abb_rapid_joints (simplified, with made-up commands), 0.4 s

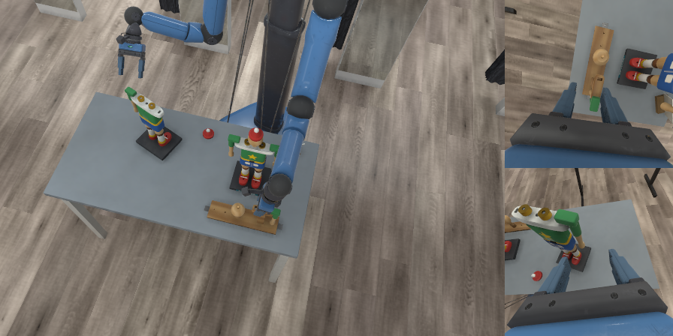R joints 55 -1 117 44 -98 119, 422 -435 304, 68 24 -69, 33 -94 0, 72. L joints 13 40 59 13 -98 95, 661 296 260, 6 -22 -97, -96 -27 0, 46. Torso joints 772. Base. Camera 1176 459 1637, -42 -17 -89, -47 88 5
T_ROB_R: MoveAbsJ [55.0,-0.9,117.1,44.3,-97.5,119.2], v10, fine, tool0;
T_ROB_R: g_MoveTo 72.2;
T_ROB_L: MoveAbsJ [12.8,40.1,59.2,13.2,-98.3,95.0], v10, fine, tool0;
T_ROB_L: g_MoveTo 45.7;
Set_torso [772.0];
Set_base [0.0,0.0,0.0];

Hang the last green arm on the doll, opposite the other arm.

T_ROB_R: MoveAbsJ [55.0,-0.9,117.0,44.2,-97.4,119.2], v10, fine, tool0;
T_ROB_L: MoveAbsJ [18.6,33.6,63.0,15.1,-97.7,87.6], v200, fine, tool0;
Set_base [0.1,0.1,0.0];
